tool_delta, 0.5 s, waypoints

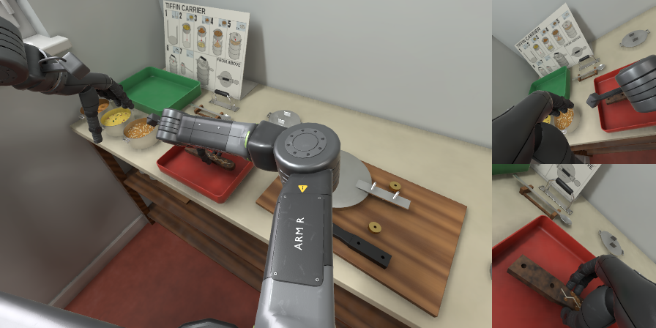R -135 532 513, 0 100 0, 52 0 86, 25, tips 15 25 124, 24 66 125, 6 66 125, -10 43 56, -22 42 51. L -311 317 430, 0 100 0, -22 0 -97, 96, tips 15 12 123, 21 -106 124, 4 -106 125, -13 -107 122, -28 -104 102. Base. Camera 1368, -5 75 67, 100 7 0

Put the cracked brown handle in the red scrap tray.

R497501514500500500485t501517496i499491498m499491497r500500500l500500500 L500500500500500500500 B500500500
